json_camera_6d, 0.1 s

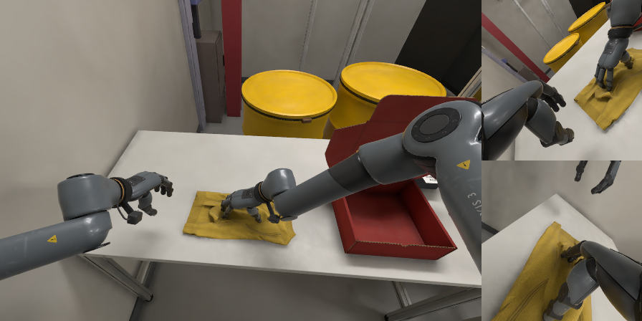R 3 190 724, -2 69 72, -97 -17 14, 96, tips 16 -14 121, 29 106 123, 6 108 124, -18 107 121. L -227 114 596, 4 63 77, -34 73 -59, 46, tips 17 -15 123, 26 -78 125, 6 -78 125, -15 -78 121. Base. Head 7 46. Camera 669, 0 -70 -72
{"right": {"position": [0.003, 0.190, 0.724], "rotation": [-0.222, 0.702, -0.677, -0.975, -0.172, 0.141], "gripper": 0.096, "thumb": [0.016, -0.014, 0.121], "index": [0.029, 0.106, 0.123], "middle": [0.006, 0.108, 0.124], "ring": [-0.018, 0.107, 0.121]}, "left": {"position": [-0.227, 0.114, 0.596], "rotation": [0.940, 0.240, -0.242, -0.339, 0.735, -0.588], "gripper": 0.046, "thumb": [0.017, -0.015, 0.123], "index": [0.026, -0.078, 0.125], "middle": [0.006, -0.078, 0.125], "ring": [-0.015, -0.078, 0.121]}, "base": [0.000, 0.000, 0.000], "head": [0.119, 0.800]}

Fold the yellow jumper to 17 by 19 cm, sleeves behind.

{"right": {"position": [0.006, 0.193, 0.725], "rotation": [-0.290, 0.687, -0.666, -0.957, -0.214, 0.196], "gripper": 0.096, "thumb": [0.018, -0.013, 0.122], "index": [0.029, 0.106, 0.124], "middle": [0.006, 0.107, 0.125], "ring": [-0.018, 0.106, 0.121]}, "left": {"position": [-0.227, 0.114, 0.596], "rotation": [0.940, 0.240, -0.242, -0.339, 0.734, -0.589], "gripper": 0.046, "thumb": [0.017, -0.016, 0.123], "index": [0.026, -0.078, 0.125], "middle": [0.006, -0.077, 0.125], "ring": [-0.015, -0.078, 0.121]}, "base": [0.000, 0.000, 0.000], "head": [0.119, 0.800]}
